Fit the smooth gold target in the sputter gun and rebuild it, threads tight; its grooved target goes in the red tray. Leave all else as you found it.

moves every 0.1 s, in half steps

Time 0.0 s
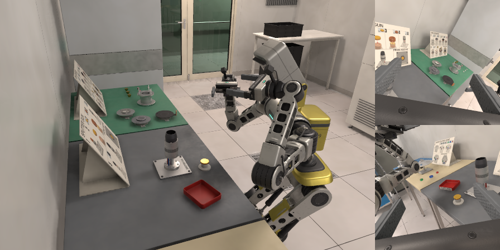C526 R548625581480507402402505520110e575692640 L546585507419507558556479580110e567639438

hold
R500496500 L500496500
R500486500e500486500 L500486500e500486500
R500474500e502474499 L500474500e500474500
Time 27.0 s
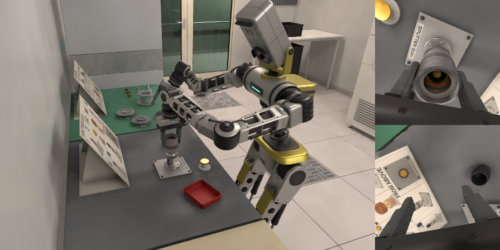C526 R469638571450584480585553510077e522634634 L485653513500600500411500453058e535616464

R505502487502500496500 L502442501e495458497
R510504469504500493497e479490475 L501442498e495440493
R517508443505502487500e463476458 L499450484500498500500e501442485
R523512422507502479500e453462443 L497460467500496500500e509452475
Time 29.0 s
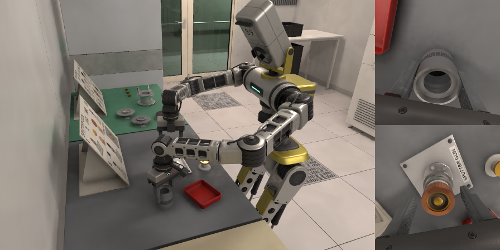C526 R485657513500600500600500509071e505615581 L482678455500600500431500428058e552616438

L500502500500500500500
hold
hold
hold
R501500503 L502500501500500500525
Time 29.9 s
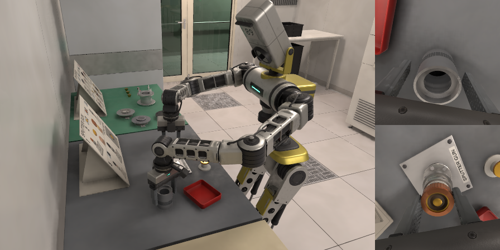C526 R486657513500600500600500509047e505615581 L482678455500600500431500428083e552616438

R500500500500494500490
R500500500500456500490 L500490500
R500500500500412500500 L500476500
R500500500502392501500 L500456500
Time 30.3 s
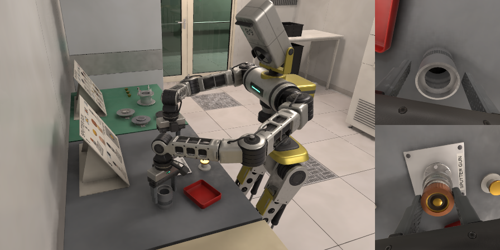C526 R486657513500600500587500549047e505614582 L482675455500600500431500428083e552615437

R500500500502390501500 L502442501
R500500500502390501500 L506438497498506504500
R500500500502390501500 L513440493494512506500
R500500500502390501500 L521446491492518511500
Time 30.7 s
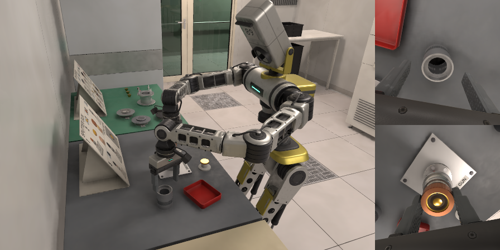C526 R486657513500600500523500597047e504612582 L484661454496600497427495432083e554610434

R500500500502390501500 L528452490490526515500
R500500500502390501500 L528458490488530519500
R500500500502390501500 L526464493488530519500
R500500500502390501500 L523468499486530518500
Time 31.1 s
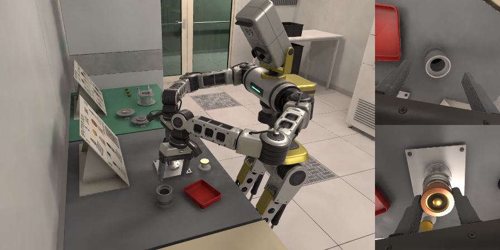C526 R486657513500600499444501583047e504610582 L490653452481598491416479451083e564607426

R500500500502390501500 L521468500486530518500
R500500500502390501500 L520468501488530519500
R500500500501390503500 L520470501488530519500
R500500500501390503500 L520470501488530519500
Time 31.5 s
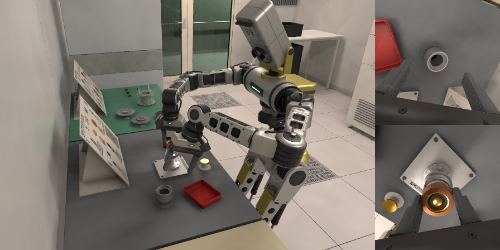C526 R486657513500600499401501516047e504608583 L494646453464593488411462474083e573605421

R499500502501390503500 L520468501488530519500
R499500502501390503500 L520468501488530519500
R499500502501390503500 L519472503489528517500
R500500500501390503500 L514480503491520513500
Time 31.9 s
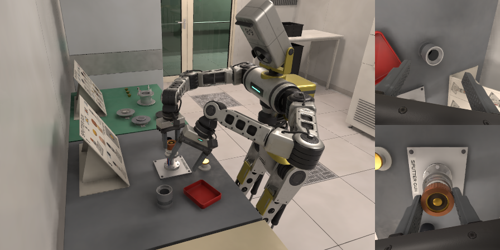C526 R486657513501600500421500438047e504607583 L498639453450586489414449496083e583604417

R500500500501390503500 L508486502494512508500
R500500500499390502500
R500500500500390500500 L500498500500502500500
R499500502500390500500
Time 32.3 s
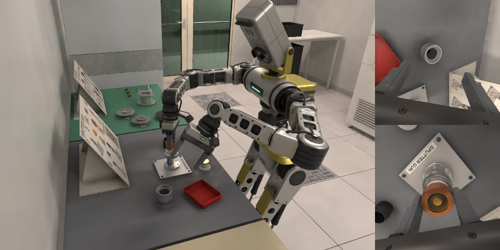C526 R486657513500600500491500400047e504606583 L499638453447584490415447501083e585603417

R499500502500390500500
R499500502500390500500
R500500500500390500500
R500498500500390500500
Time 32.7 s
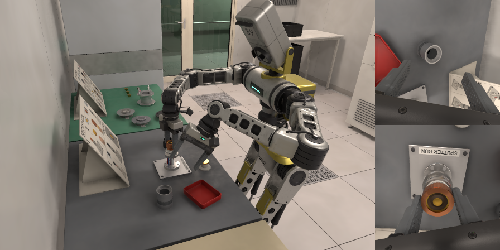C526 R486657513500600500567500426047e504605583 L499638453448584490415447501083e585603417

R500498500500398500500
R500500500499436502500
hold
R500500500500496500500
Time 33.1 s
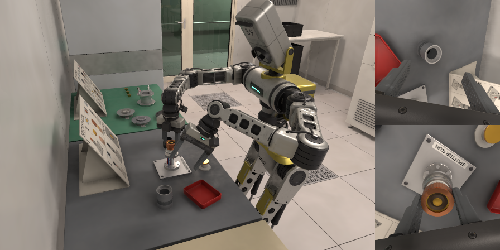C526 R486657513500600499590500457047e504604583 L499638453448585490415447501083e585603417

hold
hold
R500500500502502501513
R500500500500510500500
R500500500500548500500
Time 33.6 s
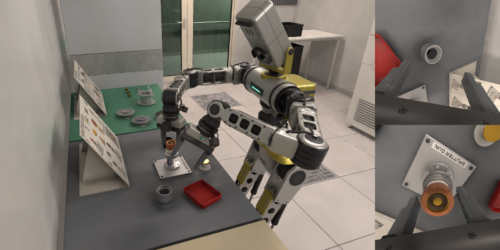C526 R486657513500600500587500451060e504604583 L499638453448585490415447501083e585603417

R500500500500588500500e501510498
R500500500500606500500
R500500500500610500500
R500500500500610500500
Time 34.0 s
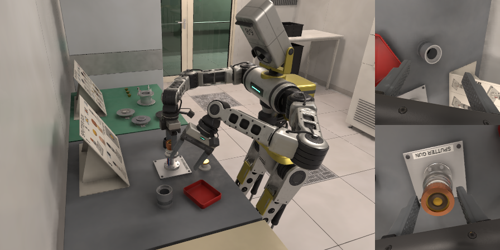C526 R486657513500600500526500404060e504606583 L499638453448585490415447501083e585603417

R500500500500610500500
R500500500497610501500
R500500500497610501500
R500500500500610500500
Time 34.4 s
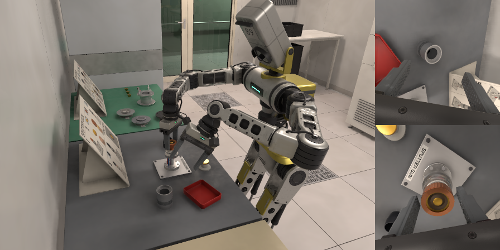C526 R486657513500600500447499415060e504607583 L499638453448585490415447501083e585603417

R500500500500610500500
R500500500500608500500
R500500500498608499500
R500500500498610499500
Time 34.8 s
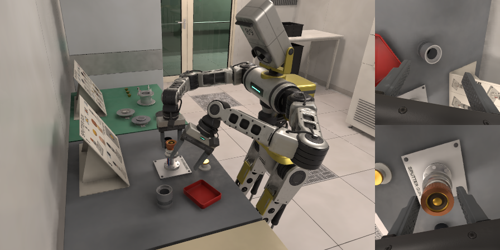C526 R486657513500600499402500480060e504607583 L499638453448585490415447501083e585603417

R500500500500610500500
R500500500500610500500
R500500500500610500500
R500500500500610500500
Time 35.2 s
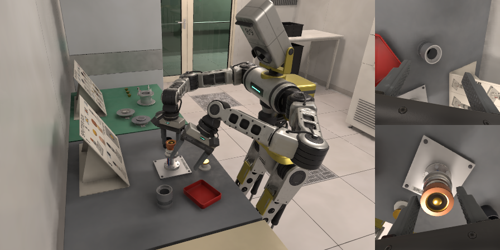C526 R485657513500600500419500559060e504608582 L499638453448585490415447501083e585603417

R500500500500610500500e502514496
R500500500499610502500
R500500500500610500500
R500500500498610499500
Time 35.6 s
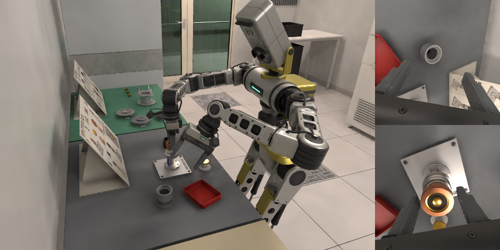C526 R485657513500600500488500599060e504611582 L499638453448585490415447501083e585603417

R500500500500610500500
R500500500500610500500
R500500500500610500500
R500500500500610500500
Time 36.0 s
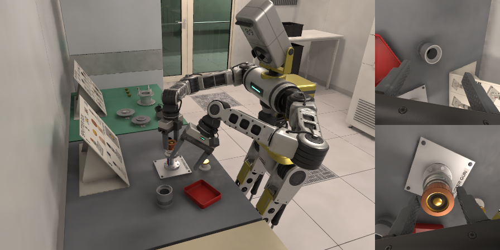C526 R486657513500600500565500576060e505612582 L499638453448585490415447501083e585603417

R500500500500610500500
R500500500500608500500
R500500500500602500500
R500500500500566500500
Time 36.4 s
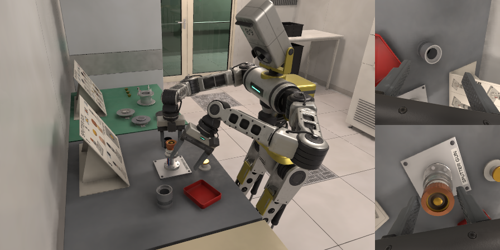C526 R485657513500600500599500511060e505614581 L499638453448585490415447501083e585603417

R500500500500526500460
R500500500500506500460
R500500500500502500460
R500500500499502502490
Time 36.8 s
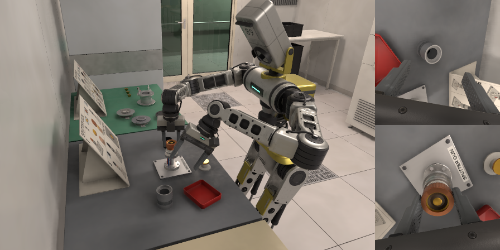C526 R486657513500600500600500504047e505614581 L499638453448585490415447501083e585603417

R500500500499502502490
R500500500500500500490
hold
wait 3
R500500500500454500500 L500500500481528497500
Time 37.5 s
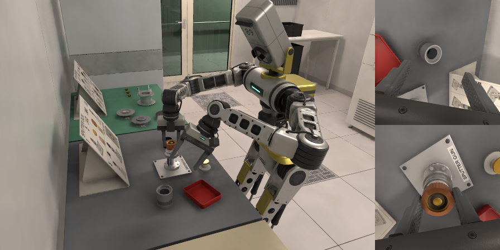C526 R486657513500600500600500504047e505614581 L499638453448585490415447501083e585603417

R500500500500408500500 L500500500463558494500
R500500500500390500500 L500500500457570491500e504490497
R500500500500390500500 L500500500457570491500
R500500500500390500500 L500500500457568491500
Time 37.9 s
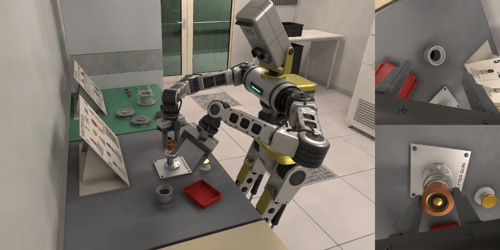C526 R486657513500600500571500571047e504612582 L499638453447584490426460554083e586602417

R500500500502388501500 L500500500457568491500
R500500500502388501500 L500500500457568491500
R500500500502390501500 L500500500457570491500
R500500500502390501500 L500500500457570491500
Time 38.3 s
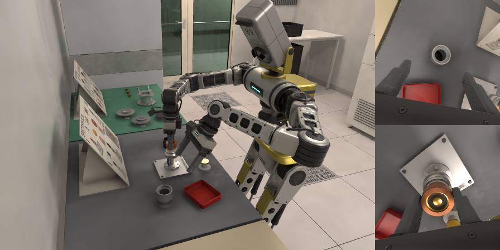C526 R486656513500600499496501600047e504610582 L499638453447584490463488592083e586601417

R500500500502388501500 L500500500457568491500e502490501
R500500500502388501500 L500500500457568491500
R500500500502390501500 L500500500459564492500
R500500500502390501500 L500500500474540493500
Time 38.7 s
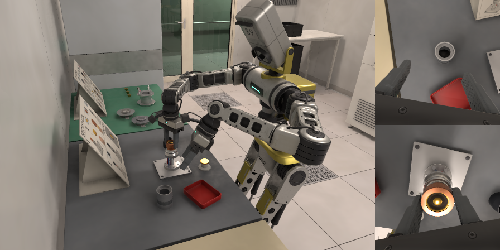C526 R486656513500600499423501564047e504608583 L499638453447584489512520597083e586600417

R499500502502388501500 L500500500492514498500
R499500502502388501500 L500500500500502500500
R499500502502390501500
R499500502501390503500
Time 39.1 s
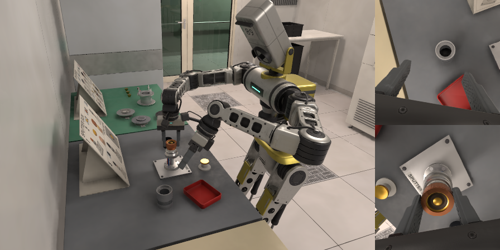C526 R486656513501600499401501487047e504607583 L499638453447584490519523595083e586600417

R499500502501388503500e500504500
R499500502501388503500
R499500502501390503500
R499500502502390501500
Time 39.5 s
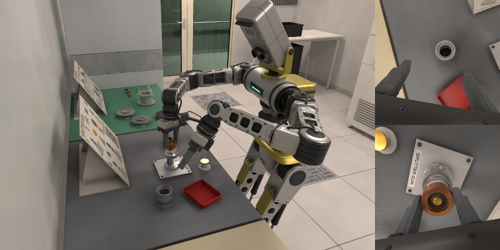C526 R486656513500600500443500418047e504607583 L499638453447584490518523596083e586600417

R499500502502388501500
R499500502500388500500
R499500502500390500500
R499500502502390501500
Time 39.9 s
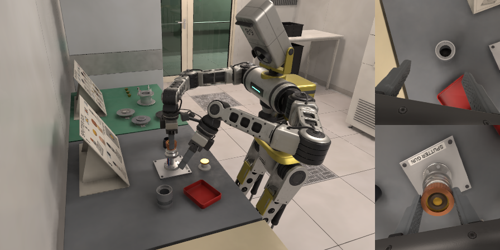C526 R486656513500600499522499403047e504606583 L499638453447584490518523596083e586600417

R500500500502390501500
R500500500502390501500
R500500500502396501500
R500500500502434501500
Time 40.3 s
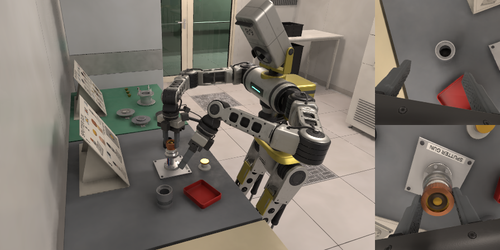C526 R486656513500600499586499449047e504605583 L499638453447584490518523596083e586600417

R500500500502476501500
hold
hold
R500500500499502502513
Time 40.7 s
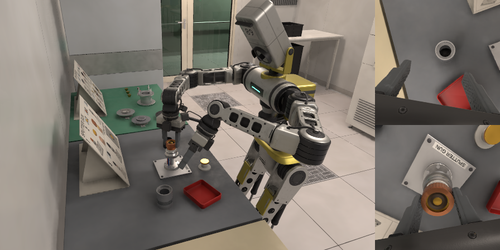C526 R486656513500600500591500458047e504605583 L499638453447584490518523596083e586600417

R500500500499510502500
R500500500500548500500
R498500499500588500500
R498500499500606500500
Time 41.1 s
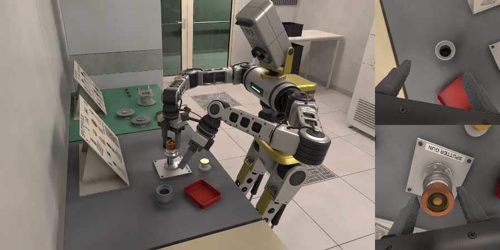C526 R486656513500600499571500430060e504605583 L499638453447584490518523596083e586600417

R500500500500610500500
R502500501500610500500
R500500500500610500500
R500500500498610499500
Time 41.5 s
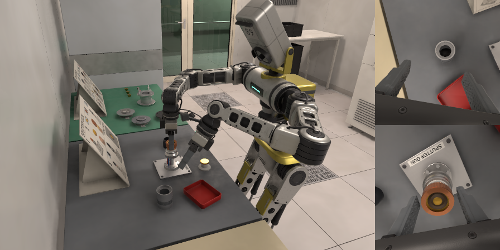C526 R486656513500600500497500400060e504605583 L499638453447584490518523596083e586600417

R500502500498610499500
R500502500500610500500
R500500500500610500500
R500500500498610499500e500510500
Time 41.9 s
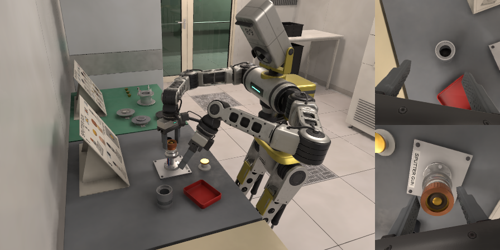C526 R485656513500600500425500434060e504606582 L499638453447584490518523596083e586600417

R500500500498610499500
R500500500500610500500
R500500500500610500500
R500500500500610500500
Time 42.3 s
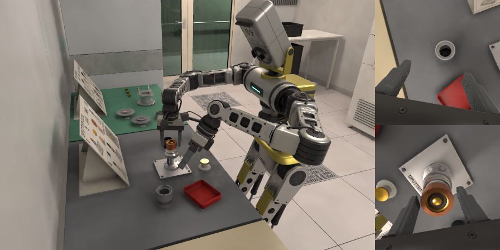C526 R485656513500600500401500511060e504608582 L499638453447584490518523596083e586600417

R500500500500610500500
R500500500500610500500
R500500500500610500500
R500500500499610502500e502514501
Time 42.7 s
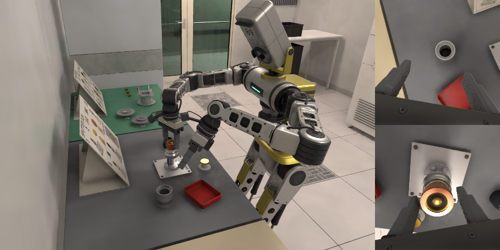C526 R485656513500600500441500580060e504609582 L499638453447584490518523596083e586600417

R500500500499610502500
R500502500500610500500
R500500500498610499500
R500500500498610499500
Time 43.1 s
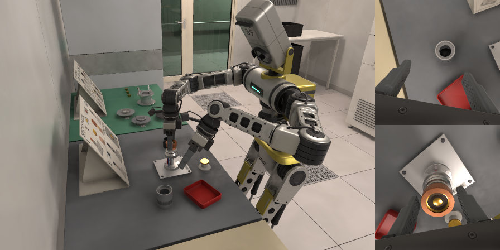C526 R486657513500600499519501598060e504611582 L499638453447584490518523596083e586600417

R500500500500610500500
R500500500500610500500
R500500500500610500500
R500502500500610500500
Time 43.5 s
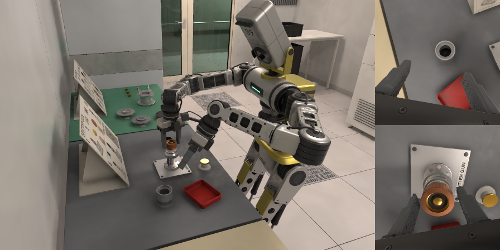C526 R485657513500600500585501553060e505613582 L499638453447584490518523596083e586600417

R500500500498602499500
R500500500498566499500
R499500502500526500460
R500500500500506500460
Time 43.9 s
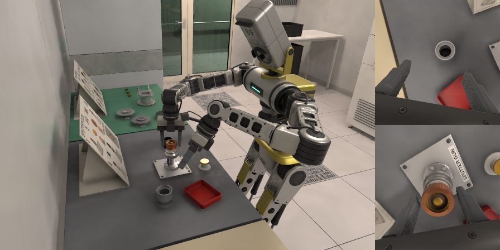C526 R486657513500600500600500506047e505614581 L499638453447584490518523596083e586600417

R500500500500502500460
R500500500500502500490
R500500500500502500490
R500500500500500500490
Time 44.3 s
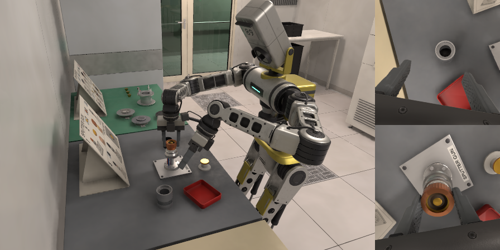C526 R486657513500600500600500504047e505614581 L499638453447584490518523596083e586600417

hold
hold
hold
R500500500500454500500
R500500500500408500500
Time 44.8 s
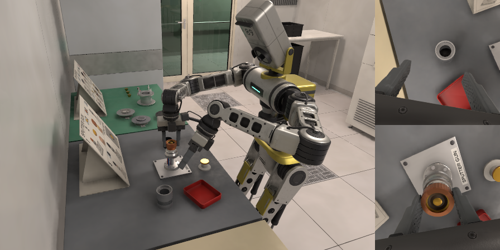C526 R486657513500600499596500527047e505614582 L499638453447584490518523596083e586600417

R500500500502390501500
R500500500502390501500
R500500500502390501500
R500500500502388501500
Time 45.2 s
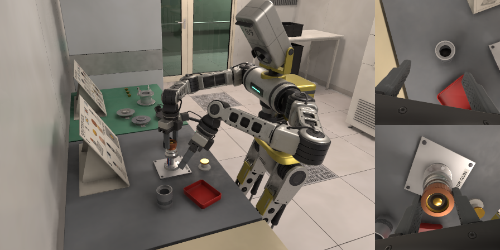C526 R486657513500600499546501589047e504611582 L499638453447584490518523596083e586600417

R500500500502388501500
R500500500502388501500
R500500500502390501500
R500500500502390501500
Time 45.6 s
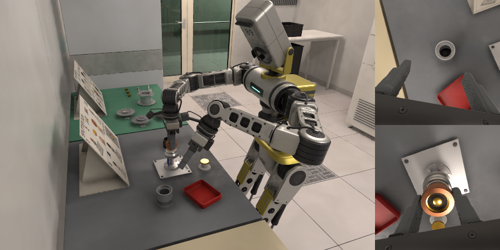C526 R486657513500600499465501594047e504610582 L499638453447584490518523596083e586600417

R500500500502388501500
R500500500502388501500
R500500500502390501500
R499500502501390503500
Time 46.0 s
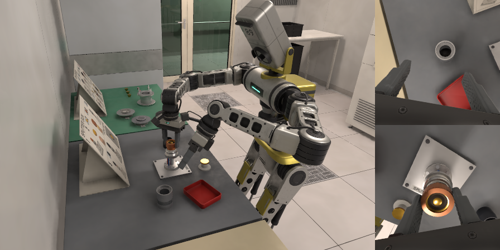C526 R486657513501600499407501538047e504608583 L499638453447584490518523596083e586600417

R499500502501388503500
R499500502501388503500
R499500502501390503500
R499500502501390503500
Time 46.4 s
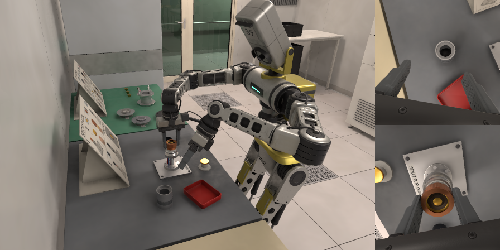C526 R486656513501600499410501457047e504607583 L499638453447584490518523596083e586600417

R499500502501388503500
R499500502501388503500
R499500502501390503500
R499500502499390502500
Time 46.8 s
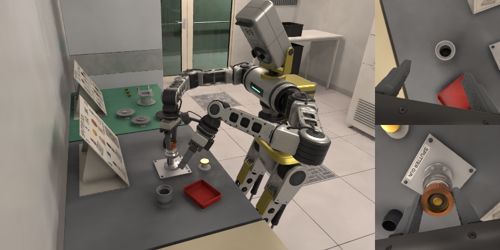C526 R486656513500600500471500404047e504606583 L499638453447584490518523596083e586600417

R499500502499388502500
R499500502499388502500
R499500502500390500500
R500500500500390500500
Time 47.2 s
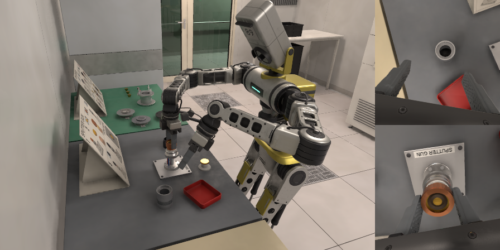C526 R486656513500600500551500414047e504605583 L499638453447584490518523596083e586600417

R500500500500388500500
R500500500502396501500
R500500500502436501500
R500500500500476500500
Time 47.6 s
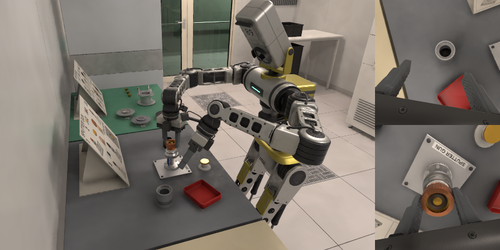C526 R486656513500600500591500458047e504604583 L499638453447584490518523596083e586600417

hold
hold
R500500500500502500513
R500500500500510500500
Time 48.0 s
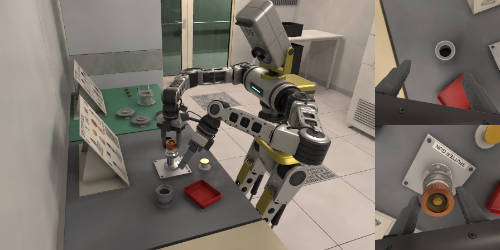C526 R486656513500600500590500457060e504604583 L499638453447584490518523596083e586600417

R500500500500544500500
R500500500500582500500e500508496
R500500500500598500500
R500500500500600500500
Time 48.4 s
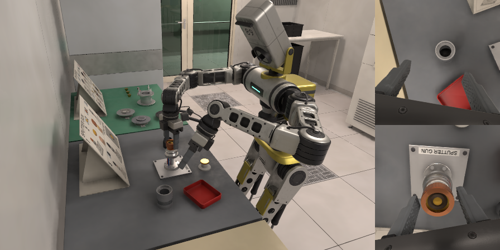C526 R486656513500600500551500414060e504605583 L499638453447584490518523596083e586600417

R500500500500602500500
R500500500500602500500
R500500500500600500500
R500500500499600502500
